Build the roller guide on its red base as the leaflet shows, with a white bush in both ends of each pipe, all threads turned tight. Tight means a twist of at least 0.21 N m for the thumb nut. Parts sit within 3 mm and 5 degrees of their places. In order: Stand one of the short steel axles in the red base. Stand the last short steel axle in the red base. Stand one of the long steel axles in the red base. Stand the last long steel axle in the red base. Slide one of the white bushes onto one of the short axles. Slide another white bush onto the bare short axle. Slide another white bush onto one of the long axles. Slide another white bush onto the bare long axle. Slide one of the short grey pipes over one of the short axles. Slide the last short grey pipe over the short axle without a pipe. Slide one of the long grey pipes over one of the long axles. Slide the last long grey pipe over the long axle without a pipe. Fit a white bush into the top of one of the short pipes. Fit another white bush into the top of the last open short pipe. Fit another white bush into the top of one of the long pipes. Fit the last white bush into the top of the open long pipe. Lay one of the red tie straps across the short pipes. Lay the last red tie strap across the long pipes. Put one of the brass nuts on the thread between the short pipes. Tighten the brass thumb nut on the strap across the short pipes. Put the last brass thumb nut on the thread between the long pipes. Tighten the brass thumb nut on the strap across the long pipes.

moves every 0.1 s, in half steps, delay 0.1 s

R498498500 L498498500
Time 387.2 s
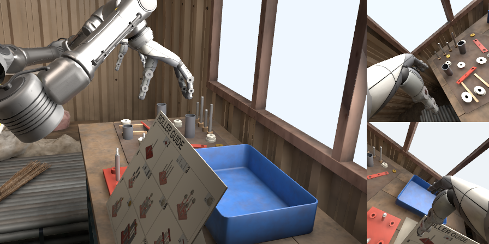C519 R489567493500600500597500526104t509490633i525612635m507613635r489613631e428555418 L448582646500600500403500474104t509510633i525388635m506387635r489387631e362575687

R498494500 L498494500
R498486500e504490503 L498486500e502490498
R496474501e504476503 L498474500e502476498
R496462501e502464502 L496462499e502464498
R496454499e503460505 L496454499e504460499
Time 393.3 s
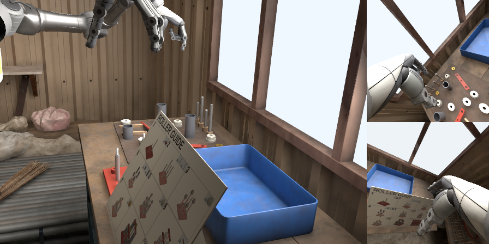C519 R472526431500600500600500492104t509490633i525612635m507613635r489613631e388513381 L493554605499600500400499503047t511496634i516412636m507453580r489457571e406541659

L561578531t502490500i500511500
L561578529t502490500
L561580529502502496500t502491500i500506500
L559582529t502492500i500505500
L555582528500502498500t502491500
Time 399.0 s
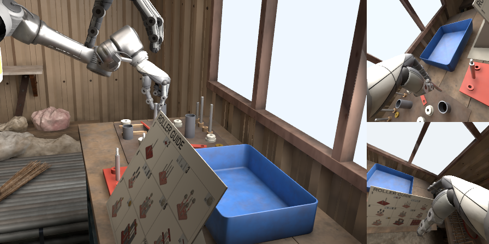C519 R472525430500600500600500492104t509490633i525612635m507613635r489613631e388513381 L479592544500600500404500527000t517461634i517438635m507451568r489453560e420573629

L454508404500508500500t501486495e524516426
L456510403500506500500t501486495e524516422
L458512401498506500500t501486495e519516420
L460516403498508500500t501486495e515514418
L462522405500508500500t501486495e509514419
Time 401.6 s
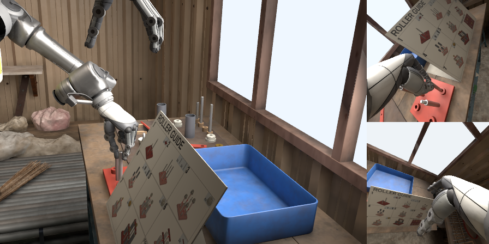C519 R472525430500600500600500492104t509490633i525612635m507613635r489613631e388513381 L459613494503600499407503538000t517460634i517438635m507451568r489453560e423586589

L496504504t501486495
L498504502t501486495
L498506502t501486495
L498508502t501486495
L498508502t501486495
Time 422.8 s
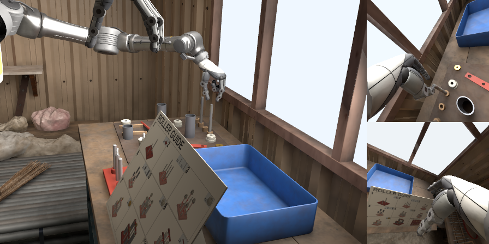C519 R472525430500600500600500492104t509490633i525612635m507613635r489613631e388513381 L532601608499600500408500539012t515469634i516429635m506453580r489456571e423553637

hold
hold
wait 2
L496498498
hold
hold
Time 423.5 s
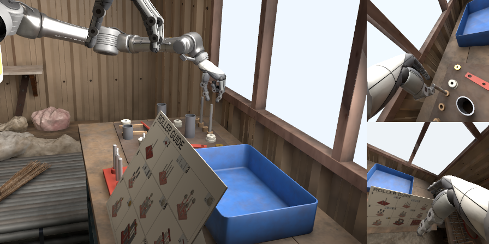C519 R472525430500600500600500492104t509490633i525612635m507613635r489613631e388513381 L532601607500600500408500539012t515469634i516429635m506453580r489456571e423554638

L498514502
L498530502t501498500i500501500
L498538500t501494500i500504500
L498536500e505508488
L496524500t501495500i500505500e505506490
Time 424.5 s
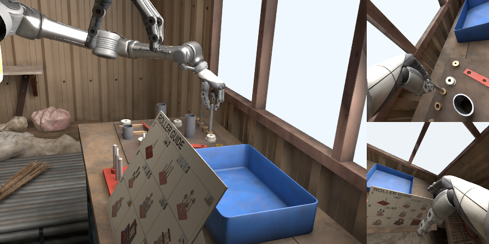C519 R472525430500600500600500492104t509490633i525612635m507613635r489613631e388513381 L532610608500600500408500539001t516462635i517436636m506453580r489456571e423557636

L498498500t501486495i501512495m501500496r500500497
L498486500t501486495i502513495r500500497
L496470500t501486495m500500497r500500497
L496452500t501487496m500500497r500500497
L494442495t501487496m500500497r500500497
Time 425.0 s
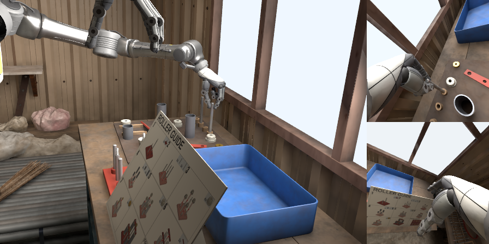C519 R472525430500600500600500492104t509490633i525612635m507613635r489613631e388513381 L532607608500600500408500539000t517460634i517437635m507453576r489456568e423556637

L489442483t501487496m500500497r500499497
L481448465t501487495m500500497r500499497
L469458442500502500500t501487495m500500497r500499497
L459464423t501487495m500500497r500499497
L452474412t501487496m500500497
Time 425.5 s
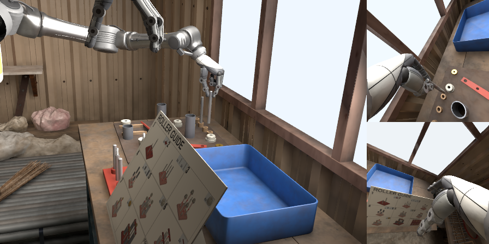C519 R472525430500600500600500492104t509490633i525612635m507613635r489613631e388513381 L529594600500600500408500539000t517460634i517437635m507452572r489455563e422552640

L450482406498502502500t501487496m500499497r500499498e505506490
L450490404t501487496r500499499e509510483
L452492406500502500500t501487496e512514477
L450492406500502500500t501487496e514512475
L450492406t501487496
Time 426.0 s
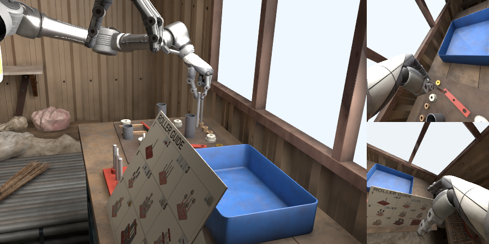C519 R472525430500600500600500492104t509490633i525612635m507613635r489613631e388513381 L515590572500600501408500540000t517460634i517437635m507451568r489454560e423555637

L450492406498502502500t501487495
L450494404498504500500t501487495
L450494406t501487495
L452492406t501487496
L452492406500502502500t501487496
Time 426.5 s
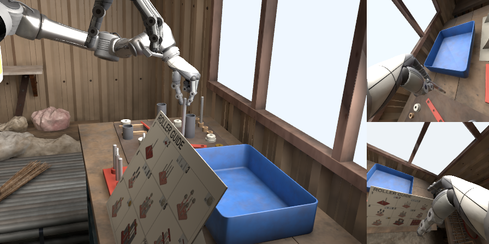C519 R472525430500600500600500492104t509490633i525612635m507613635r489613631e388513381 L503588549501600500409501542000t517460634i517437635m507451568r489454560e427559629

L450492406t501487496
L450492406t501487496
L450494408498502500500t501487496e523504436
L450500408t501487496
L452510410500502500500t501487495
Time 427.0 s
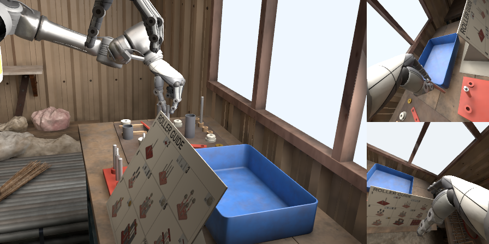C519 R472525430500600500600500492104t509490633i525612635m507613635r489613631e388513381 L490587522500600500410500543000t517460634i517437635m507451568r489454560e433561613

L457522415t501487495
L462534427500502500500t501487495
L472546450t501487496
L482552473t501487496
L489544491t501487496
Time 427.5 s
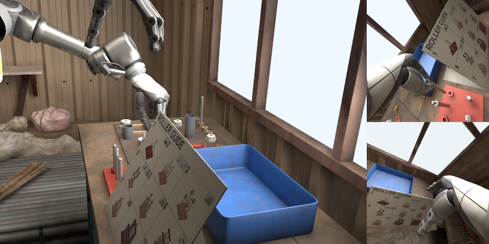C519 R472525430500600500600500492104t509490633i525612635m507613635r489613631e388513381 L480595501500600501410499544000t517460634i517437635m507451568r489454560e434567596

L494530501t501487496
L498514502t501487496
Lt501487496
Lt501487495
Lt501487495
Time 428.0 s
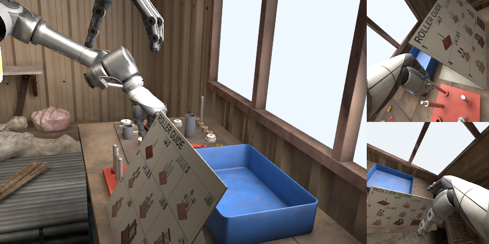C519 R472525430500600500600500492104t509490633i525612635m507613635r489613631e388513381 L479603500500600500410500544000t517460634i517437635m507451568r489454560e432571595

Lt501487495
Lt501487496
L498498504t501487496
Lt501487496
L498496504t501487496
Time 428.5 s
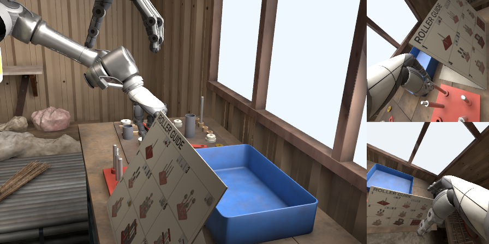C519 R472525430500600500600500492104t509490633i525612635m507613635r489613631e388513381 L479603500500600500410500544000t517460634i517437635m507451568r489454560e432571595

Lt501487496
Lt501487496
Lt501487495
L496500502500500498500t501487495
L492504505498500496500t501487495
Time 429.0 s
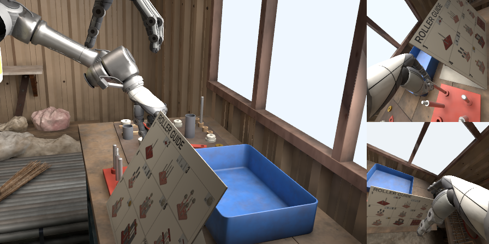C519 R472525430500600500600500492104t509490633i525612635m507613635r489613631e388513381 L479602500500600500410500544000t517460634i517437635m507451568r489454560e432572596

L490506505t501487496
L494506504498500498500t501487496
L498508502t501487496
L498508502t501487496
L496508502t501487496e500498500
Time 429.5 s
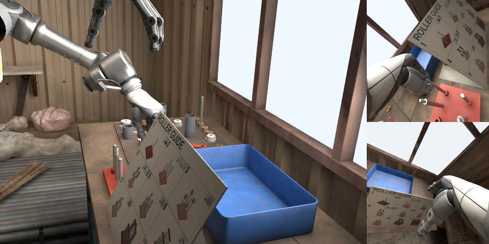C519 R472525430500600500600500492104t509490633i525612635m507613635r489613631e388513381 L478605500502600499410502544000t517460634i517437635m507451568r489454560e431574597

L496508502t501487496
L498506502t501487495
L498506502t501487495
L498506502t500491497i501508497
Lt500498500i500502500
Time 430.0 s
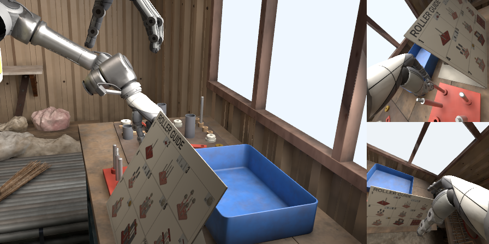C519 R472525430500600500600500492104t509490633i525612635m507613635r489613631e388513381 L478607500502600499410502544000t517460634i517437635m507451568r489454560e431574597

Lt500501500i500499500
hold
Lt500501500i500499500
L498496502i500499500
Lt500503500i500496500
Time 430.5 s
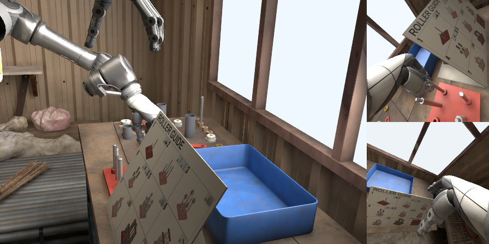C519 R472525430500600500600500492104t509490633i525612635m507613635r489613631e388513381 L478608500502600499410502544003t516462634i517435635m507451568r489454560e430574597

Lt499507500i499494500m500502503r500502504
Lm500503505r500501506
Li499498500m500501508r500501506
L498494502m500500505r500501506
L498480502m500500504r500501505
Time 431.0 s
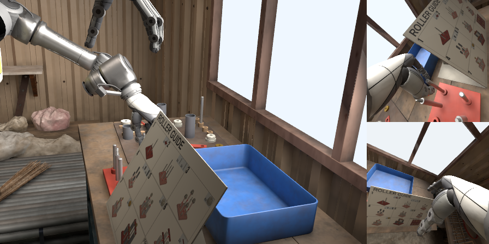C519 R472525430500600500600500492104t509490633i525612635m507613635r489613631e388513381 L478608500502600499410502544011t515469634i516429635m507454573r489455566e430574597

L498462502m500500502r500501504
L499446506m500500502
L502436518m499500502
L512440545m499500502
L522454574m500499502e505466556
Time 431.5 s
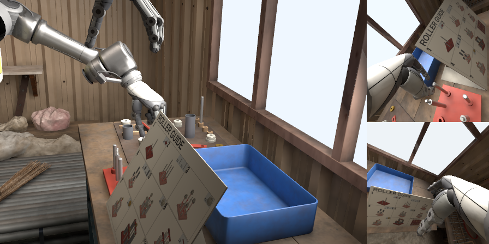C519 R472525430500600500600500492104t509490633i525612635m507613635r489613631e388513381 L479597502502600498410502544012t515469634i516429635m507454577r489456571e433569598

L530470594m500499502
L533482604
L533492606
L533496606502498502500
L535498603
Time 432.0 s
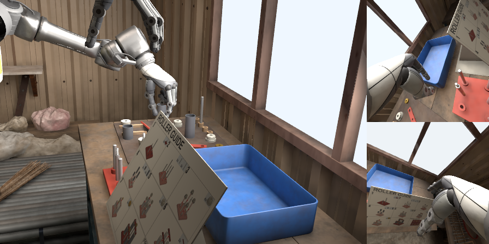C519 R472525430500600500600500492104t509490633i525612635m507613635r489613631e388513381 L487590526502600498410502544012t515469634i516429635m507453580r489456571e430564618

L535500603
L533500606e470480567
L533500608
L533500608
L535498605
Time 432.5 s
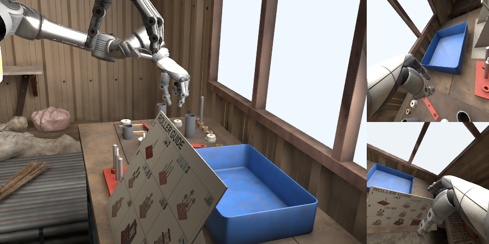C519 R472525430500600500600500492104t509490633i525612635m507613635r489613631e388513381 L497590554501600499410501544012t515469634i516429635m507453580r489456571e422559636

L535500605500498500500
L533498606
L533498606
L533500606
L533500606
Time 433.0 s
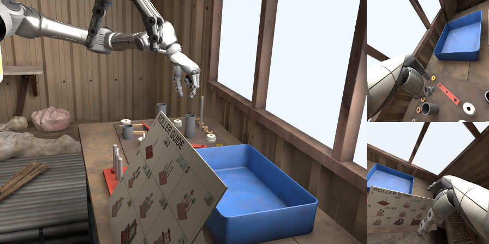C519 R472525430500600500600500492104t509490633i525612635m507613635r489613631e388513381 L507590583501600499410501543012t515469634i516429635m507453580r489456571e414554648

L533498604502498500500
L533500606
L533502604
L535506603500498500500
L532512600e515488491
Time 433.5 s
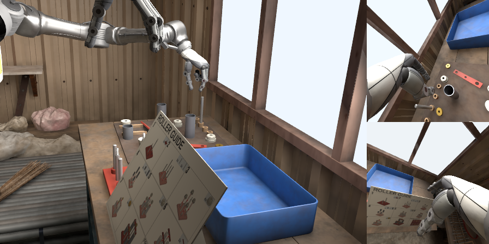C519 R472525430500600500600500492104t509490633i525612635m507613635r489613631e388513381 L516591611500600499410501543012t515469634i516429635m507453580r489456571e411549653

L530524592e521494484
L525534578e520502480
L514538549
L504532524
L499518506502500500500
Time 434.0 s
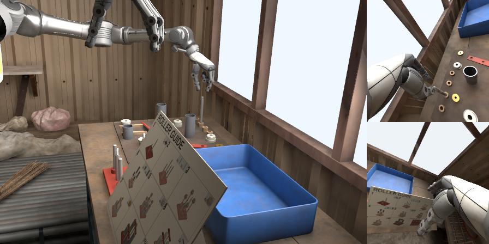C519 R472525431500600500600500492104t509490633i525612635m507613635r489613631e388513381 L524598633500600499409500542012t515469634i516429635m507453580r489456571e414548650

hold
hold
hold
hold
hold
L498498498
